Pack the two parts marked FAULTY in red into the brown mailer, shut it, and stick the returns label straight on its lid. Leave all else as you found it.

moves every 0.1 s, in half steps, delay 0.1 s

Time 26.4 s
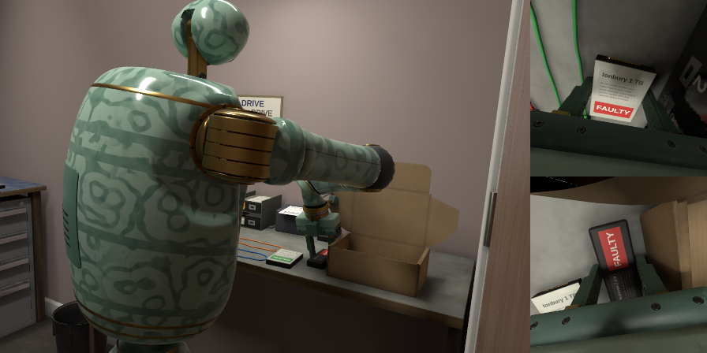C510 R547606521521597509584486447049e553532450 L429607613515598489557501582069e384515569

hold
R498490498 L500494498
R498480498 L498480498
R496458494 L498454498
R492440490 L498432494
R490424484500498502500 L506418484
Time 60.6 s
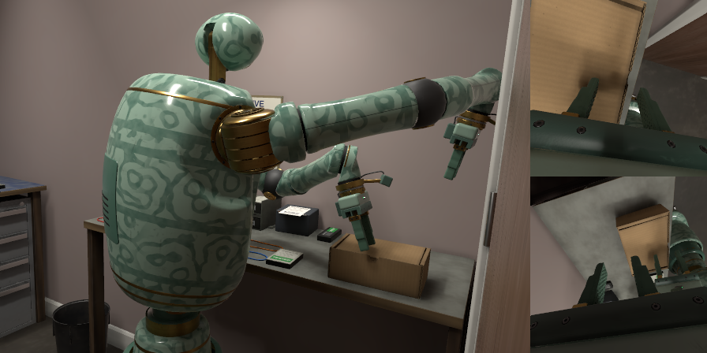C510 R614541497480597515444502417036e571500442 L566584487530593477454493411056e511561555

R486486536520568522500 L486394528
R486486538522572528500 L482390538
R486484538522572534500 L480390544
R488484536520570538500e508548466 L478392546e512412550
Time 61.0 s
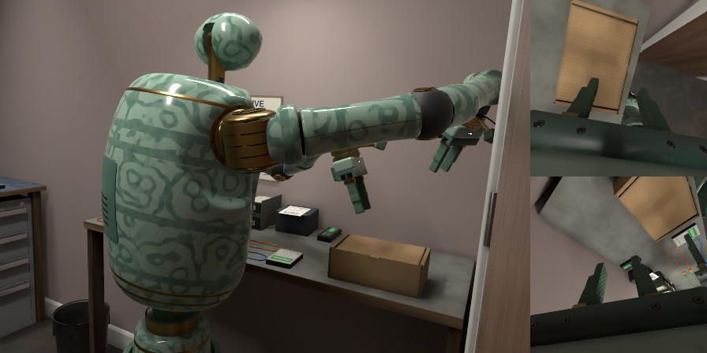C510 R611538506477589539412498453036e572504437 L563562494532592477454494411056e516547562

R486488538520566540500 L478392546e506410548
R478496544520564542500 L480394546e500408544
R462508560520556544500 L482408540
R445518576518550544500 L482426532
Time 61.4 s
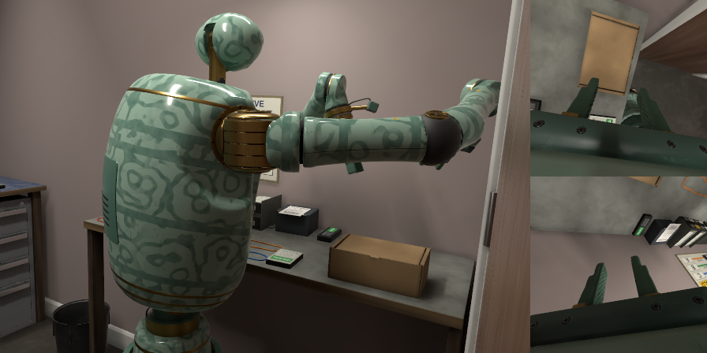C510 R607537514478576561403474497036e574515430 L559540503531592477454494411056e518529572

R433532587516544544500 L488454522
R427538591516540544500 L496478510
R427542591516538546500 L500494502
R427542591518536546500
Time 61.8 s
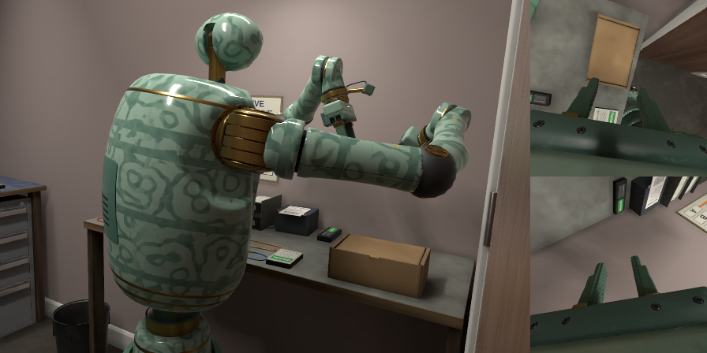C510 R594544532478561576419445521036e573530430 L557532507531592477454494411056e516520576

R423540593518532548500
R423542591516530550500
R425544587516528550500
R427550583516526546500
